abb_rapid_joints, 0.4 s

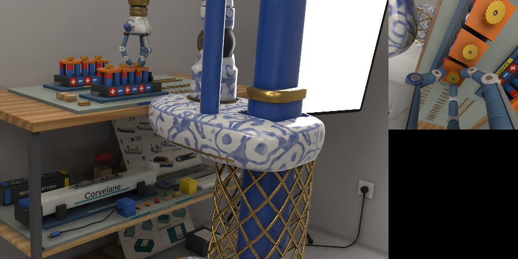R joints 1 2 6 127 -1 51 7, 382 26 988, 0 0 -100, 100 -4 0, 32, tips 0 -24 147, 21 12 146, -20 12 146. Torso joints 519. Base. Camera -907 1133 1186, 65 -72 -24, -73 -68 5
MoveAbsJ [1.2,2.1,6.1,126.8,-0.5,51.3,7.3], vmax, fine, tool0;
g_MoveTo 31.8;
Set_thumb [0.0,-24.2,146.6];
Set_index [20.6,11.7,146.2];
Set_middle [-20.5,12.2,146.2];
Set_torso [518.6];
Set_base [0.0,0.0,0.0];

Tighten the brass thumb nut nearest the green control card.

MoveAbsJ [2.2,2.1,7.3,126.9,-0.9,51.3,-44.6], vmax, fine, tool0;
g_MoveTo 32.2;
Set_thumb [0.0,-23.6,146.5];
Set_index [20.5,11.8,146.4];
Set_middle [-20.7,12.1,146.2];
Set_base [0.0,0.1,0.0];
